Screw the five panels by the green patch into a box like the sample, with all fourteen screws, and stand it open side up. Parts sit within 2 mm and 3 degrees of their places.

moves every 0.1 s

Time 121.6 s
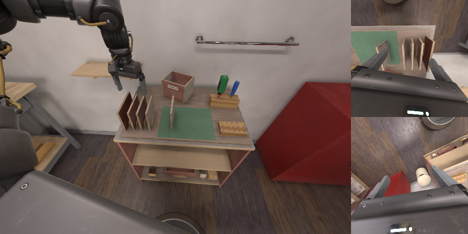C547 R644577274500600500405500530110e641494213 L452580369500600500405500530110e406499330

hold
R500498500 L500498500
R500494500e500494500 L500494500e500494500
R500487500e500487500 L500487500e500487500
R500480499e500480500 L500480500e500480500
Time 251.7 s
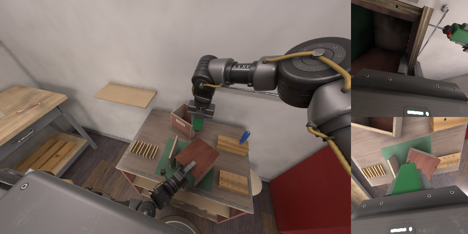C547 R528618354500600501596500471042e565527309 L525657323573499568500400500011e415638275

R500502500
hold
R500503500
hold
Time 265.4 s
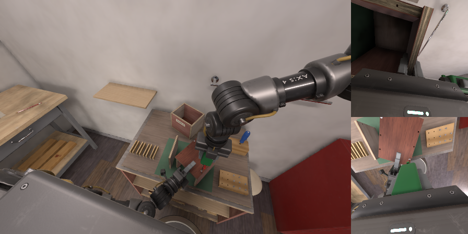C547 R531618310499600502596501471042e586520304 L525657322573500568500400500011e415638276

hold
R502506500
R502507501
R503508501
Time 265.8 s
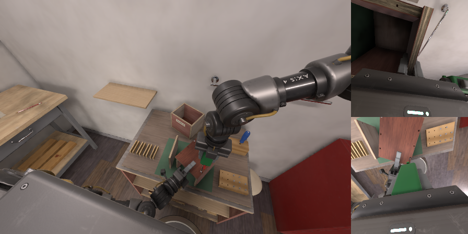C547 R531617310499600501596502471042e586520304 L525657323573500568500400500011e415638276

R503509501
R503510501
hold
hold
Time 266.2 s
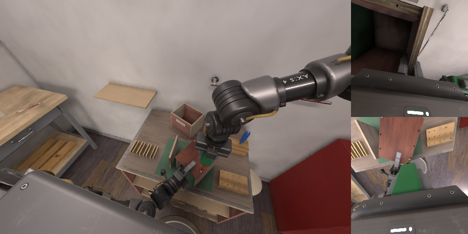C547 R531617310499600501596501471042e586520304 L525657323573500568500400500011e415638276

R503506501
R503503501
hold
L500501500
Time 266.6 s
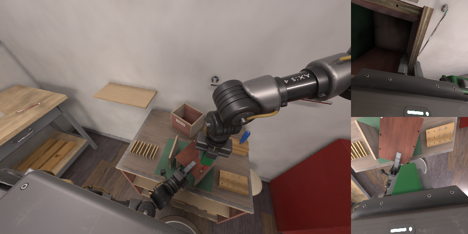C547 R531617309499600501596502471042e586519304 L525657322573500568500400500011e415638275

R503504500
R503506501 L500501501
hold
R502505500
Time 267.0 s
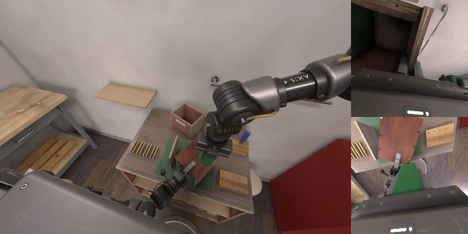C547 R532618310499600501596501471042e587520304 L525657322573500568500400500011e415638276

hold
hold
hold
R502506500
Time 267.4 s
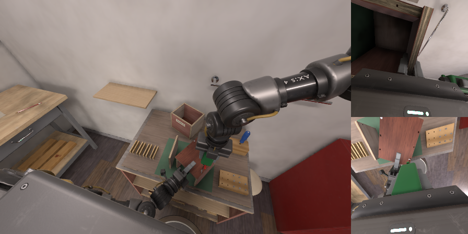C547 R532617310499600502596501471042e587520304 L525657322573500568500400500011e415638276

hold
R502507500
hold
R500508500
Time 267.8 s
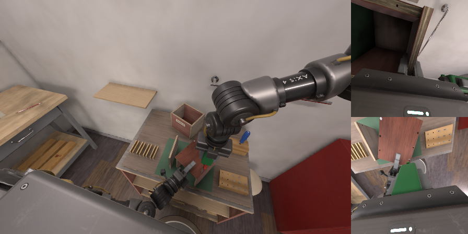C547 R532618310500600502596501471042e586520304 L525657323573500568500400500011e415638276

hold
hold
R501510499
hold
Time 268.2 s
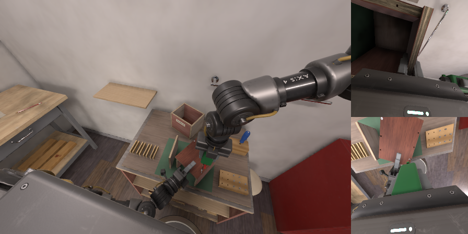C547 R532617310499600502596501471042e586520304 L525657323573500568500400500011e415638276

hold
R502506499
R502503498
L500501500
